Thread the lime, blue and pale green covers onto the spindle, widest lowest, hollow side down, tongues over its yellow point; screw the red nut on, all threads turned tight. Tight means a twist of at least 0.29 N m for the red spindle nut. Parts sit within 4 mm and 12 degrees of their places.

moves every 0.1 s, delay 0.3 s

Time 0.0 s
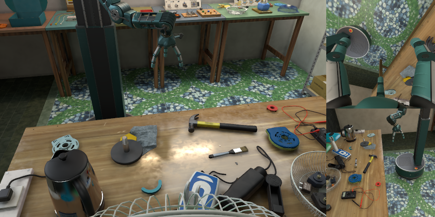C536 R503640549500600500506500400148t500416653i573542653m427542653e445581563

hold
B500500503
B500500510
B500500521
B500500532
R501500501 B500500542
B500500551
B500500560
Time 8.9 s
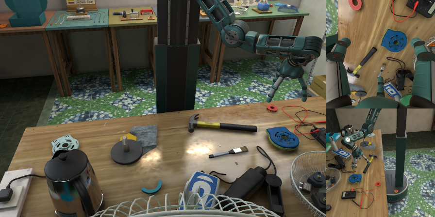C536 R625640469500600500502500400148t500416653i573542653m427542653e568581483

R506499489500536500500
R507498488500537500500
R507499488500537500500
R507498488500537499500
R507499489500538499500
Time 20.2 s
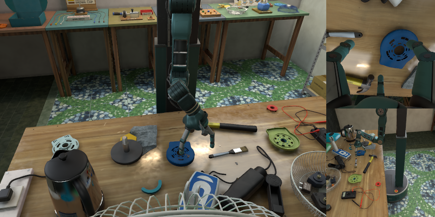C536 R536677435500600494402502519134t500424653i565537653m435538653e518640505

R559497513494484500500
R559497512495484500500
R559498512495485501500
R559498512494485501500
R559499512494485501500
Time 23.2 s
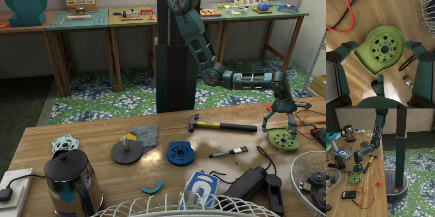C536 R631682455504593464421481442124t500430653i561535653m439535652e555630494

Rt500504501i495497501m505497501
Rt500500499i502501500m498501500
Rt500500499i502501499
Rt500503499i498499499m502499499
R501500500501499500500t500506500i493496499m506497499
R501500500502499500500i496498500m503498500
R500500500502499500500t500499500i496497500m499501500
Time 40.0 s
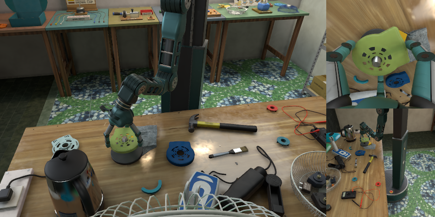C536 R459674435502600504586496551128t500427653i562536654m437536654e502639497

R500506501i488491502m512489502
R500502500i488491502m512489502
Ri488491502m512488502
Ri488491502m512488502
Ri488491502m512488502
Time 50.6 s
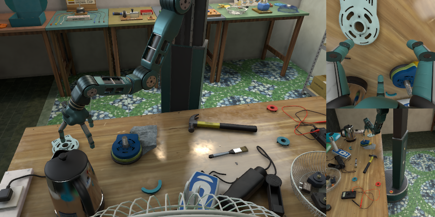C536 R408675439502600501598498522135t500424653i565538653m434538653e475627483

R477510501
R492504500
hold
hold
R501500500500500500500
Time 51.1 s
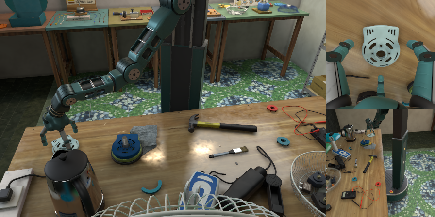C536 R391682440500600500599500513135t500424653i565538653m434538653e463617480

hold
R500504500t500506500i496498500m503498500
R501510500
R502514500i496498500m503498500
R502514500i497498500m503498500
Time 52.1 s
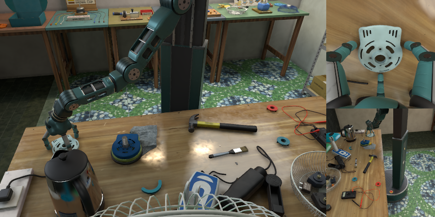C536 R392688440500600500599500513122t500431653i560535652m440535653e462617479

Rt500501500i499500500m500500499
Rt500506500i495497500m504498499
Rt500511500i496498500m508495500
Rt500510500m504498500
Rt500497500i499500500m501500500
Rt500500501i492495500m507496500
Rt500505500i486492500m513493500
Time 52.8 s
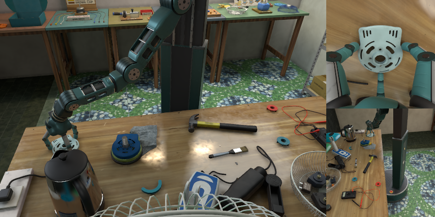C536 R392688440500600500599500513108t500438652i554531653m446531653e463617479

Rt500511500i484491500m516491500
R500498500
R500493500
R501487499500503500500m514492500
R505483498500507500500
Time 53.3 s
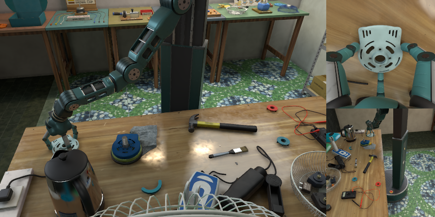C536 R392688440500600500599500513106t500437653i553530653m448530652e463617479

R512477494500516499500
R520470491501526499500
R525464488502533499500
R528462487502537499500
R528461486502538499500
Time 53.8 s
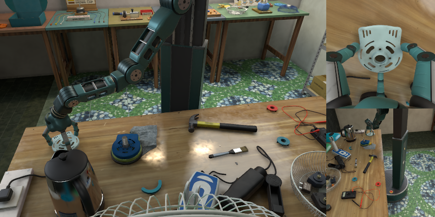C536 R395680439501600500600499497106t500437653i553530653m448530653e466618477

R528461487502538499500
R524465488502534499500
R519474491502526499500
R512484495502516498500
R506493498
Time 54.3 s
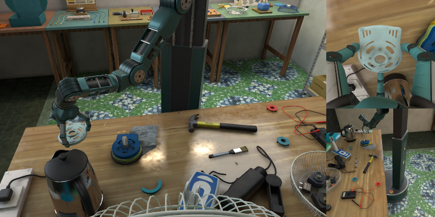C536 R409661433502600501578499437106t500437653i553530653m448530653e467612467

hold
hold
hold
Ri487491500m513491500 B497500504
Ri487491500m513491500 B490500517
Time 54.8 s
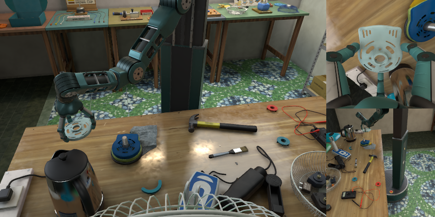C536 R413655431504600502564499423106t500437653i552530653m448530653e466609464

Ri487491500m513491500 B479499535
R502498501i487491500m513491500 B468499552
R503498501i487491500m513490500 B460498563
Ri487490500m513490500 B457497569
Ri487490500m513490500 B457497571
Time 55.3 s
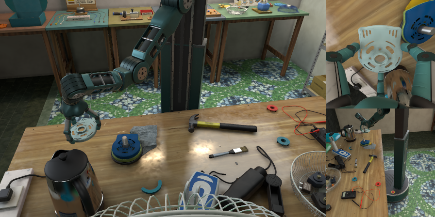C536 R424656429504600503571499429106t500437653i553530653m448530653e474609467

Ri487490500m513490500 B461498563
Ri487490500m513490500 B467498551
Ri487490500m513490500 B476499537
Ri487490500m513490500 B488499519
R499500499i487490500m513490500
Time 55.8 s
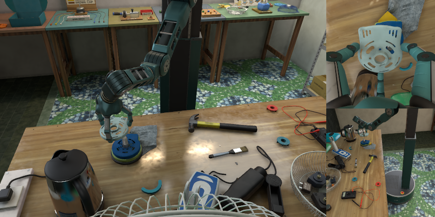C536 R455655431503600503585499447106t500437653i553530653m448530653e494609479

R498501498i487490500m513490500
Ri487490500m513490500
Ri487490500m513490500
Ri487490500m513490500
Ri487490500m513490500
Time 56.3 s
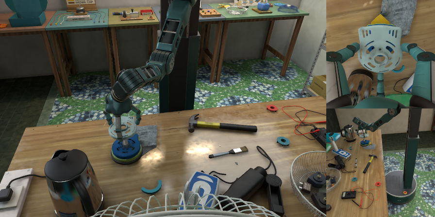C536 R458655431503600504587499450106t500437653i553530653m448530653e497609481

Ri487490500m513490500
R500501499i487490500m513490500
Ri487490500m513490500
Ri487490500m513490500
R500502501i487490500m513489500 B500500500
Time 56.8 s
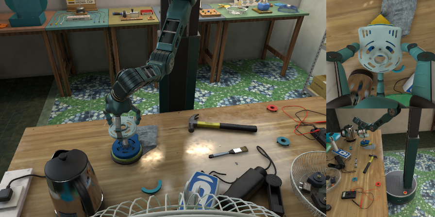C536 R458655432503600504587499450106t500437653i553530653m448530653e497609481

R501509500i487489500m512489500
R502518499i487489500m512489500
R502525499500499500500i487489500m512489500
R502527500i487489500m512489500
R501523500i488489500m512489500
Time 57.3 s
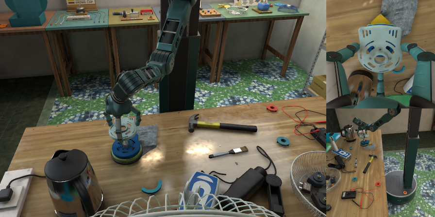C536 R459659432503600504587499450106t500437653i552530653m448530653e497609481

R501520500i488489500m512489500
R500521501i488489500m512489500
R501523501i488489500m512489500
R500519501i488489500m512489500
R500512500i488489500m512489500
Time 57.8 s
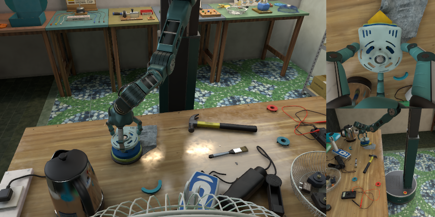C536 R459671432503600504587499451106t500437653i553530653m448530653e498611482

Ri488489500m512489500
Ri488489500m512489500
Ri488489500m512489500
Ri488489500m512489500
Rt500507500i492493500m508493500
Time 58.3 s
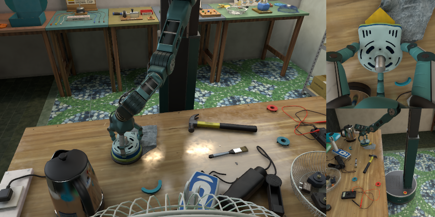C536 R459677432503600504587499451106t500437653i553530653m448530653e498610482

R500501500t500502500i498498500m502498500
Rt500499500i501500500m499500500
R500500500t500498500i501501500m499501500
R500495500t500498500i501501500m499501500
R500485500t500497500i502501500m498501500
R500478500t500497500i503501500m497502500
R501484500t500499500
hold
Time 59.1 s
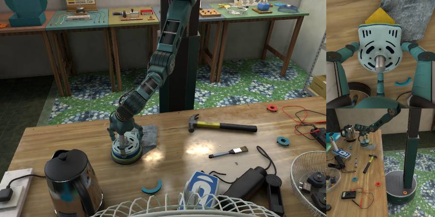C536 R459675432503600504587499451111t500435653i555531652m446531652e498611482

Rt500501500
hold
R501498501t500506500i497498500m503498500
R507493504500497500500t500511500i492495500m508495500
R516488508500493500500t500511500i490494500m510494500
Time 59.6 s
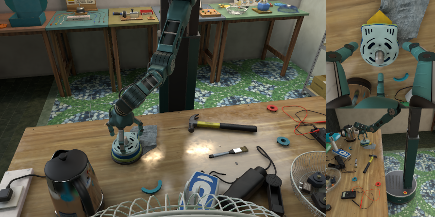C536 R459670432503600504587499451115t500433653i557533653m443533653e498611482

R529483513499488500500t500508500i490494500m510494500
R541483517499484500500t500505500i491495500m509495500
R549489521499481499500t500504500i496498500m504497500
R553497523500479499500t500505500i497498500m504498500
R554503524500479499500t500498500i496498500m504497500
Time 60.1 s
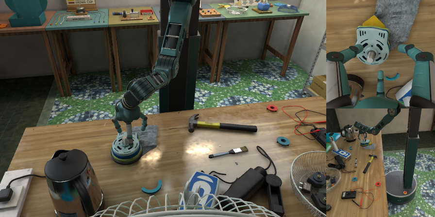C536 R470664437502600503594499465087t500447653i544526652m455526652e505621490

R554506524500478499500t500502500i491495499m509495499
R554507524500478499500t500503500i499500500m501500500
R555507523500478499500t500506499i496498499m503498499
R555506523499479499500t500502500i504502501m496502501
R554506523499478499500i503502500m497502500
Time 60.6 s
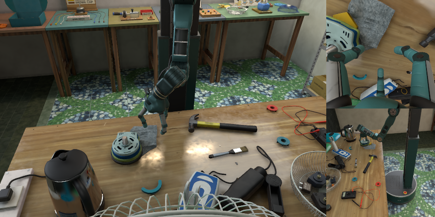C536 R498665449502600502600498502074t500450653i537522652m463521652e519633508

R554506524500478499500
R555507524500478499500
R555507523500479499500
R554506523499478499500
R554506523499478499500
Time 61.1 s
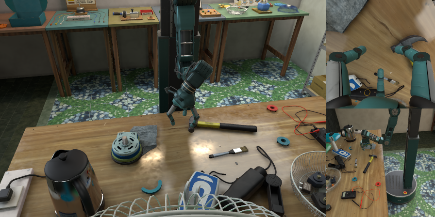C536 R526668461501600502591498540078t500452653i541524652m459523652e527639524

R555506523500478499500
R555506523500479499500
R555506523500479499500
R555507523500478499500
R556507523500478498500
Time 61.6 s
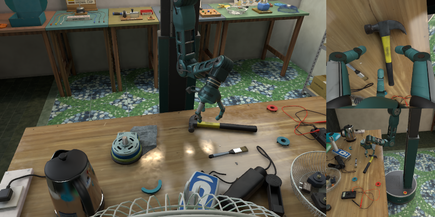C536 R554671473500600501569499572078t500452653i541524652m459524652e529640533

R556506523500478498500
R555506522500478499500
R555506522500478499500
R556506523500479499500
R556506523500479499500
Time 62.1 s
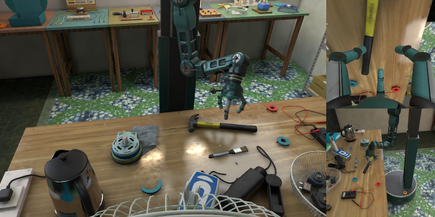C536 R582674485500600501536499593078t500452653i541524652m459524652e536639534

R555506523500478499500
R555506523500478499500
R555507524500478499500
R555507523500478500500
R554507523500479500500
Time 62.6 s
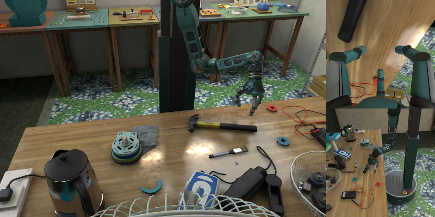C536 R610677497500600500498500600078t500452653i541524652m459524652e549636534

R552507522500480499500
R547507520500481499500
R536505515500485499500
R523502509500491499500
R510501504500496499500
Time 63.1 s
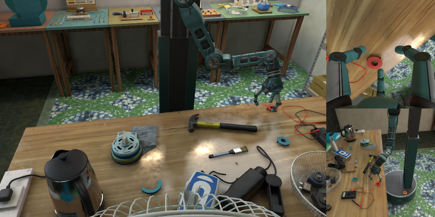C536 R637681509499600500462500592078t500452653i541524652m459524652e565629536

hold
hold
hold
hold
R500506498t500501500i499500500m501500500
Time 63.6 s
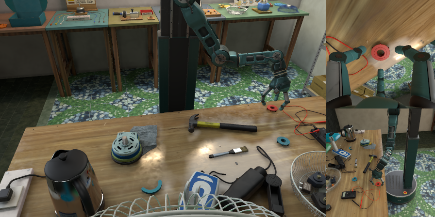C536 R643682511500600500454500589078t500452653i541524652m459524652e569626536

R500512498t500505500i496498500m504498500
R499514498t500505500
R499512499t500505500i496498500m504498500
R499508500i496498500m504498500
Rt500507499i492495499m508495499
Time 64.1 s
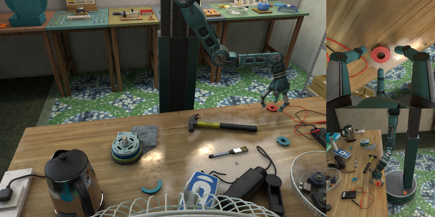C536 R643686511500600500454500589072t500456653i539522652m462522652e569626536

Rt500501500i499499500m501500500
Rt500499500
Rt500502501i499499501m501499501
Rt500509500i493496500m508496500
Rt500502500i498499500m502499500
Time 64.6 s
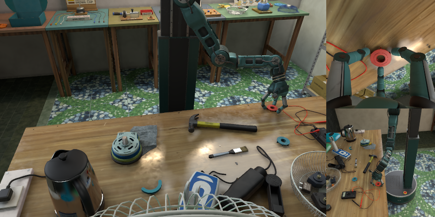C536 R643688511500600500454500589062t500460652i534520652m466520652e569626536

Rt500506498i493496498m507496498
Rt500508498i489494497m510494497
Rt500509497i488493496m512493496
R500499500m511494497
R500495500
R500490499
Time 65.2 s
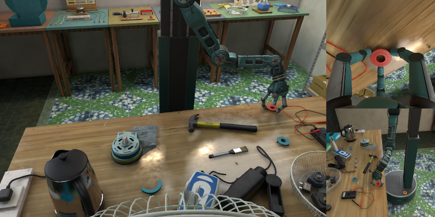C536 R643688511500600500454500589051t500466652i530517652m470517652e569626536

R496487498
R489487495500501500500
R474488489500504500500
R460488482501506500500
R451489477501508501500
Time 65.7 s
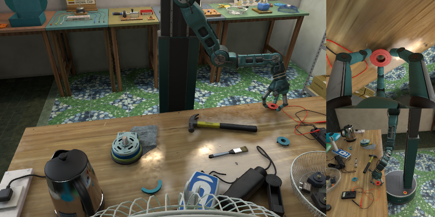C536 R642684510500600500454500589051t500466652i529517652m470517652e567628536

R448491476501508501500
R446493476500508501500
R446494475500508500500
R446495475500509500500
R446497475501509501500
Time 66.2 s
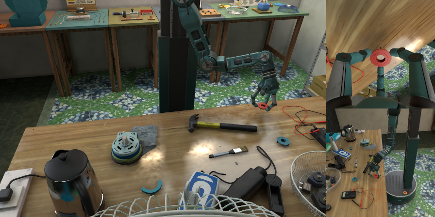C536 R620678500500600501465499594051t500466652i529517652m470517652e550636534

R446499475501509501500
R446500475501508501500
R446500475500508501500
R446500476500508501500
R446500476500509501500
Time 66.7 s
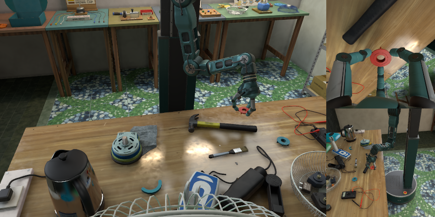C536 R592677488501600502480498598051t500466652i529517652m470517652e533640536

R446500475500509501500
R446500475500508501500
R446500475500508501500
R446500475500508501500
R445500475500509501500
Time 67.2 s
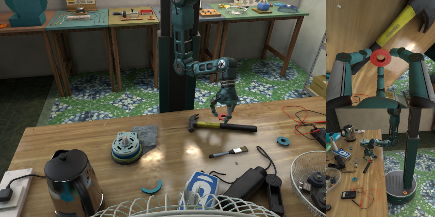C536 R564677475501600503495497600051t500466652i529517652m470517652e524641540

R446501475500509501500
R446501475500508501500
R447503476500508501500
R451505477500508501500
R462508482500506501500
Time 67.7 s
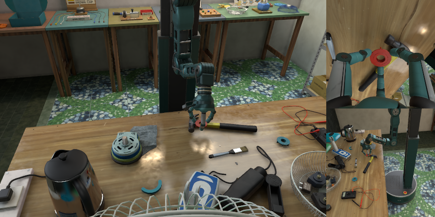C536 R536677462501600504510496599051t500466652i529517652m470517652e523641537

R474508488500504501500
R487506495
hold
hold
R501499500
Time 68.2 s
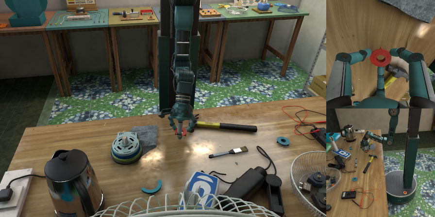C536 R516680453501600505521495598051t500466652i529517652m470517652e522640531

hold
R500497500e500497500
R500491500e500491500
R500484500e500484500
R500479500e500479500
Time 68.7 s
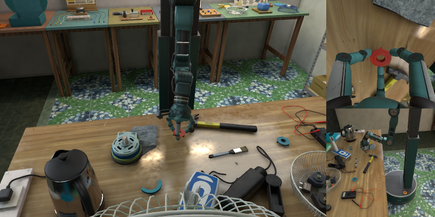C536 R516680453500600504521496598051t500466652i529517652m470517652e522640531

R500474500e500477499
R500473500e500477499
R500473500e500477499
R500477500e500478500
R500478500e500478500
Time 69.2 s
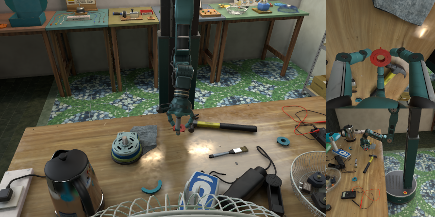C536 R516670453500600504521496598051t500466652i529517652m470517652e522630531

R500478500e500478500
R500477500e500478500
R500480500e500478500
R500479500e500478500
R500479500e500478500
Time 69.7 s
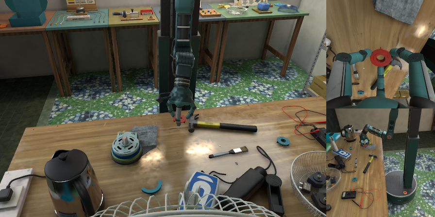C536 R516658453500600504521496598051t500466652i529517652m470517652e522618531

R500478500e500478500
R500479500e500478500
R500478500e500478500
R500480500e500478501
R500484500e500478502
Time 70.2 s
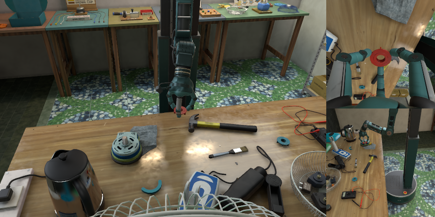C536 R516647453500600504521496598051t500466652i529517652m470517652e522607531

R500491500e500485502
hold
hold
R500499500
hold
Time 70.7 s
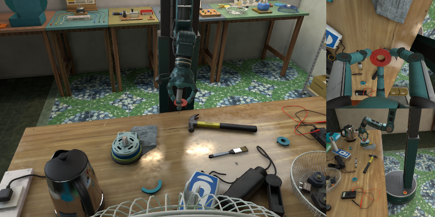C536 R516639453500600504521496598051t500466652i529517652m470517652e522598531

hold
B501500498
B506500489
B515500473
R499500499 B524499457
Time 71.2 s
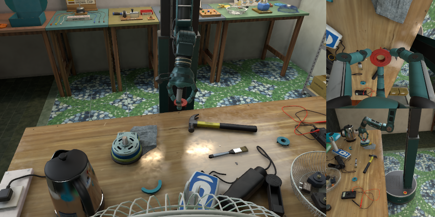C536 R516639453500600504521496598051t500466652i529517652m470517652e522598531

B531498443
R498502496 B536498434
B540497428
B541497425
B541497426
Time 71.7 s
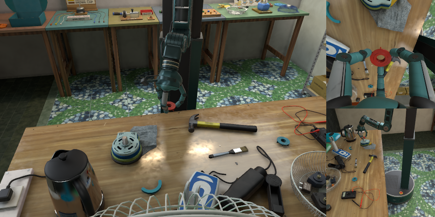C536 R498639443501600504536496593051t500466652i529517652m470517652e516598519

B538498432
B534498440
B527498450
B519499464
B510499481
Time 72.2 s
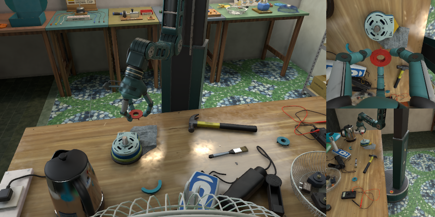C536 R467639432502600504558495581051t500466652i529517652m470517652e504598502

R502498503
R503498502t500507499i489495497m511493496
hold
hold
hold
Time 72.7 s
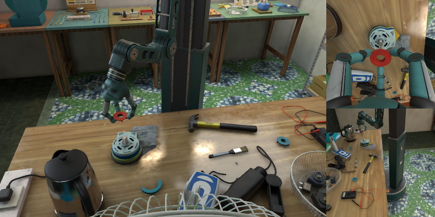C536 R458639431502600504563495577051t500466652i529517652m471517652e500598498

hold
hold
hold
hold
hold
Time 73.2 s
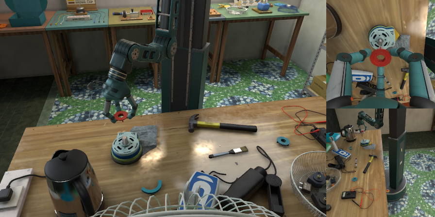C536 R458639431502600504564495577051t500466653i530517652m471517652e500598498

R500504500
R500508500
R500512500
R500515500
R501516501
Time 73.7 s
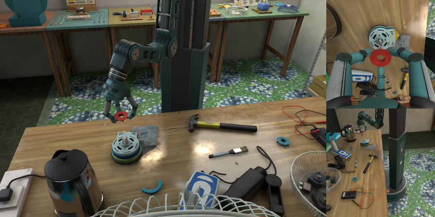C536 R458640431502600504564495577051t500466653i530517652m471517652e500599498

R501517501
R500517500
R500517500
R500517500
R501517500
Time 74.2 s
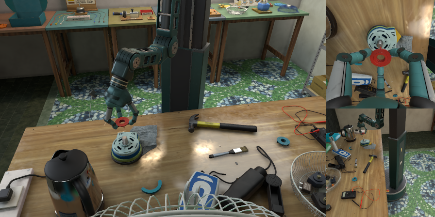C536 R459648432502600504564495577051t500466653i530517652m471517652e501599500

R501516500
R501516501
R500517501
R500517500
R500517500
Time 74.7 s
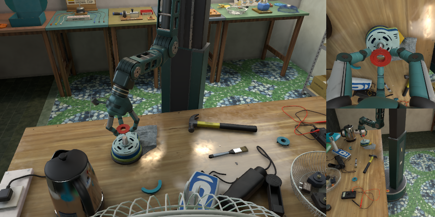C536 R459657432502600504564495577051t500466653i530517652m471517652e501599500

R500517500
R501519501
R501519501
R500515501
R500509500500503501500
